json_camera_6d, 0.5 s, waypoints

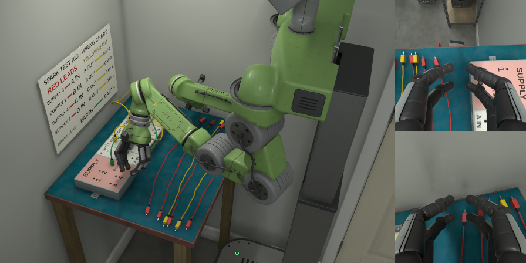R 20 -111 1700, 29 16 94, 86 39 -33, 19, tips 18 -18 147, 18 17 147, -18 18 147, -18 -18 147. L -215 119 1363, -20 95 22, -91 -27 31, 20, tips 18 18 146, 18 -18 147, -18 -18 147, -18 18 147. Base. Camera 1092, 2 -77 -64
{"right": {"position": [0.020, -0.111, 1.700], "rotation": [0.423, -0.906, 0.026, 0.858, 0.391, -0.334], "gripper": 0.019, "thumb": [0.018, -0.018, 0.147], "index": [0.018, 0.017, 0.147], "middle": [-0.018, 0.018, 0.147], "ring": [-0.018, -0.018, 0.147]}, "left": {"position": [-0.215, 0.119, 1.363], "rotation": [-0.358, 0.139, -0.923, -0.912, -0.266, 0.314], "gripper": 0.020, "thumb": [0.018, 0.018, 0.146], "index": [0.018, -0.018, 0.147], "middle": [-0.018, -0.018, 0.147], "ring": [-0.018, 0.018, 0.147]}, "base": [0.000, 0.000, 0.000]}

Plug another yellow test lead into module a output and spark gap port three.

{"right": {"position": [0.055, -0.086, 1.704], "rotation": [0.285, -0.958, -0.009, 0.918, 0.276, -0.283], "gripper": 0.019, "thumb": [0.018, -0.017, 0.147], "index": [0.018, 0.017, 0.147], "middle": [-0.018, 0.018, 0.147], "ring": [-0.018, -0.018, 0.146]}, "left": {"position": [-0.158, 0.198, 1.333], "rotation": [-0.252, -0.107, -0.962, -0.930, -0.248, 0.271], "gripper": 0.020, "thumb": [0.018, 0.017, 0.146], "index": [0.018, -0.017, 0.146], "middle": [-0.018, -0.018, 0.147], "ring": [-0.018, 0.018, 0.147]}, "base": [0.000, 0.000, 0.000]}
